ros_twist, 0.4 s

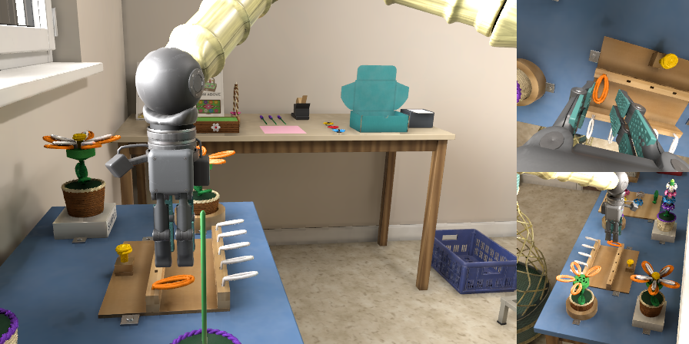R 696 -7 93, 0 1 -100, 20 -98 -1, 38. Camera 516 585 377, 10 -96 -27, -99 -11 2

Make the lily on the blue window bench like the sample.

twist: {linear: {x: -0.004, y: 0.016, z: -0.040}, angular: {x: -0.01, y: -0.01, z: 0.08}}
gripper: {position: 0.038}
